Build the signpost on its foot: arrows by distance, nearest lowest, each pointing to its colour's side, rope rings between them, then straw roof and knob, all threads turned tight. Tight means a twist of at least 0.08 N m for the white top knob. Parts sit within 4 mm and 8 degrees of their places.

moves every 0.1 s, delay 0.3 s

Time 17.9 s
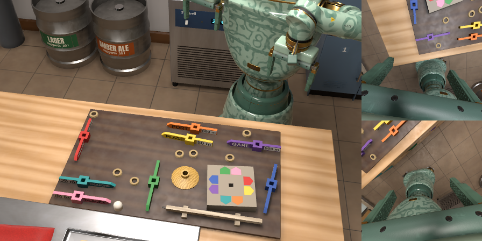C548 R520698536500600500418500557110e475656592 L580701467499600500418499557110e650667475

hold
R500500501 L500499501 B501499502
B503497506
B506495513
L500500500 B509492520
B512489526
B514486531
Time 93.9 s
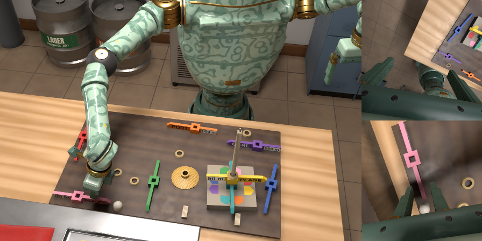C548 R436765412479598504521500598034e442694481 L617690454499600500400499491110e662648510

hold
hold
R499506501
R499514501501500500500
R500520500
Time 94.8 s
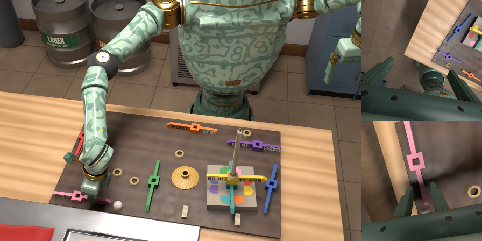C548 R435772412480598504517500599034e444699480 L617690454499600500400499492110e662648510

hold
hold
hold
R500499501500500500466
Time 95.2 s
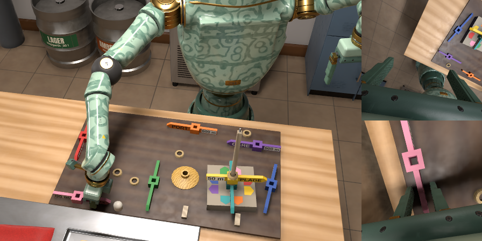C548 R435777412480598504517500599034e445701480 L617690454499600499400499492110e662648510

hold
hold
R500499500
R500495500
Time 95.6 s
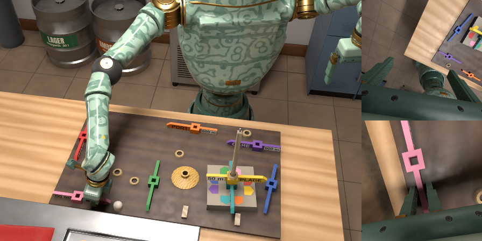C548 R435777412480598504517500599009e445701480 L617690454499600500400499492110e662648510

R500488500
R503478501500498500500
R509466503500496500500
R521460505500491500500
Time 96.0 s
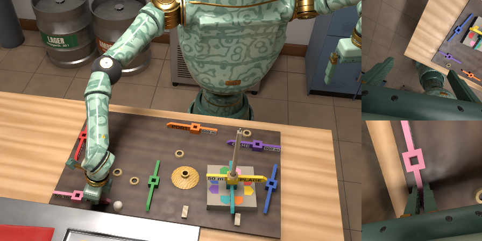C548 R435776412480598504517500599009e445701480 L617690454499600500400499491110e662648510

R536462508500484500500
R546465510500480500500
R550465511501478500500
R550465511501477500500
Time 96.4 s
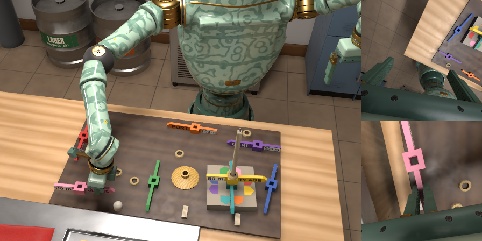C548 R444759413479598500502501600009e439691483 L617690454499600500400499491110e662648510

R551465511501477500500
R552465511501477500500
R552465511501477500500
R552465511501477499500
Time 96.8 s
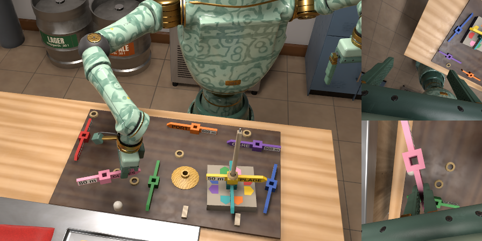C548 R465744418480598493469501595009e438682484 L617690454499600500400499491110e662648510

R552465511500477499500
R551465511500477500500
R551465511500478500500
R552464511501478500500
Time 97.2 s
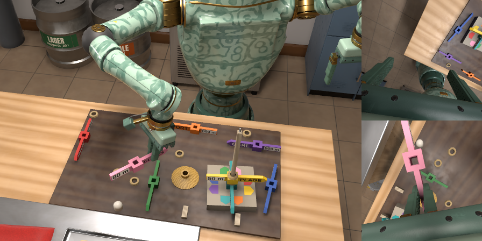C548 R487729422484598487438500579009e444673481 L617690454499600500400499492110e662648510

R552464511501477500500e526482492
R551465512500477500500
R550466512500478499500
R550466511500478499500
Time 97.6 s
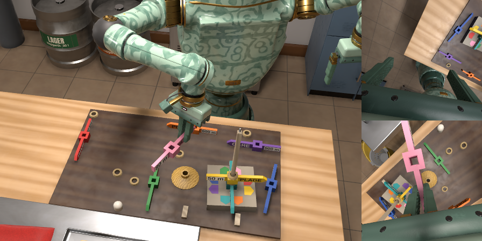C548 R510714427488598482415499553009e455664477 L617690454499600500400499491110e662648510

R548467511500478500500
R542473510500481500500
R534482508500485499500
R523493505500490499500
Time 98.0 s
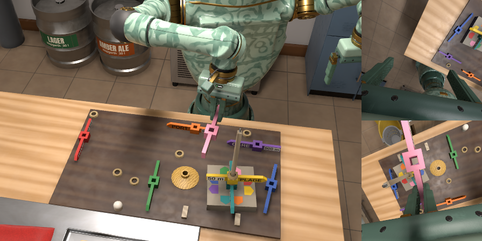C548 R531699432495598480402499522009e469655475 L617690454499600500400499492110e662648510

R511505502500495500500
R504509501
hold
R500501501
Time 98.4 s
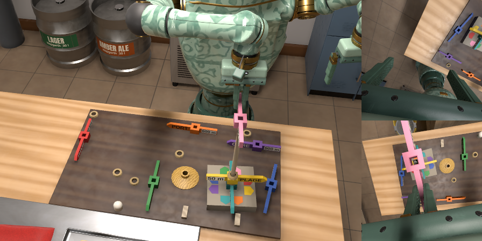C548 R542695434498598480400500507009e476652475 L617690454499600500400499492110e662648510

hold
hold
R498503500500500499500
R498506500
R498508500
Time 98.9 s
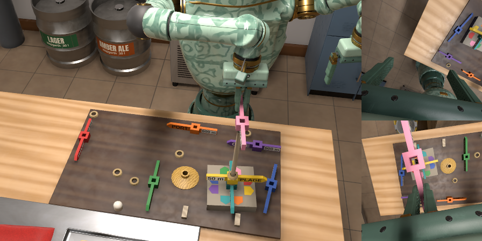C548 R543697434498598480400500506009e477654474 L617690454499600499400499492110e662648510

R499510500
R500511501
R500513501
R500517501499500499500
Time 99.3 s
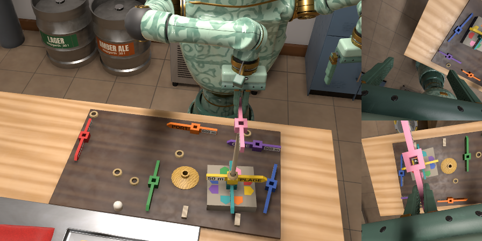C548 R542700434499598480400500506009e475656473 L617690454499600500400499491110e662648510

R500522501
R499531501500500500500
R500538502e497526492
R501542502e497528492
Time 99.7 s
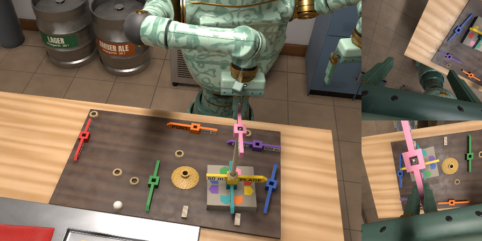C548 R542706434500598479400501506009e474659472 L617690454499600500400499491110e662648510

R500543502
R500543502
R500541502
R500542502
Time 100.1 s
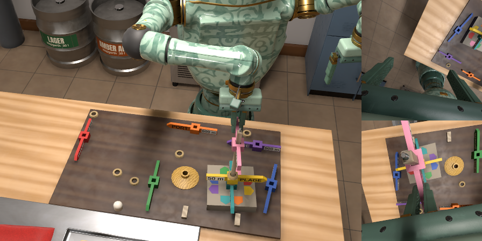C548 R542722434500598479400501506009e473669469 L617690454499600499400499492110e662648510

R500540502
R500533502
R500524502
R500515501
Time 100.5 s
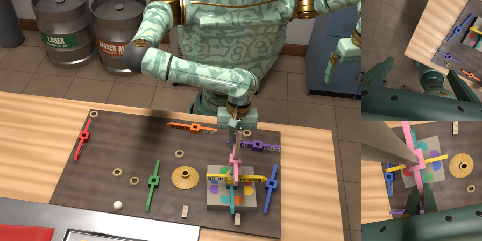C548 R542741435500598479400501506009e473679467 L617690454499600499400499492110e662648510

R500509501
R500504501
R500501501500500500515
hold
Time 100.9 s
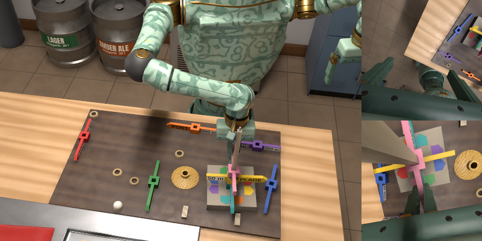C548 R542752435500598479400501506009e473686466 L617690454499600499400499492110e662648510

hold
R500499500
hold
hold
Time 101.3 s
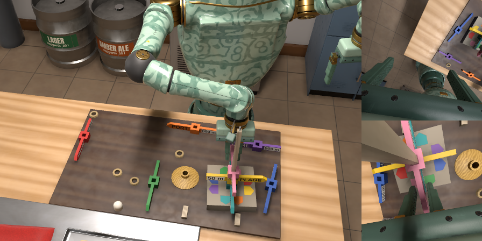C548 R542754436500598479400501506024e473686466 L617690454499600499400499492110e662648510

hold
R500494503
R500487507500500500528
R497479512499500500500
R492476514498499500500
